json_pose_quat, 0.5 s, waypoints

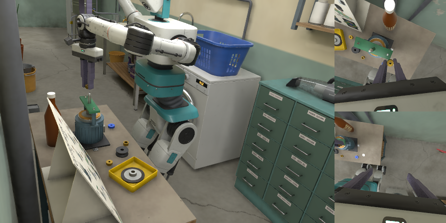R 340 -278 1205, 0 0 -100, 0 -100 0, 128. L 419 75 990, 0 0 -100, 51 -86 0, 23. Base. Camera 699 1192 1432, -47 -77 -43, -87 48 11
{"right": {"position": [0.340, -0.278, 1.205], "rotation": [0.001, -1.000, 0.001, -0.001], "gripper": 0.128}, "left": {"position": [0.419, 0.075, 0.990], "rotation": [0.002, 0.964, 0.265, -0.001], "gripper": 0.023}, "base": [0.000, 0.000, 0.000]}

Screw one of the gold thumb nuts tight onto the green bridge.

{"right": {"position": [0.340, -0.278, 1.206], "rotation": [0.000, -1.000, 0.001, 0.000]}, "left": {"position": [0.434, 0.092, 0.972], "rotation": [-0.001, 0.949, 0.316, 0.002], "gripper": 0.000}}
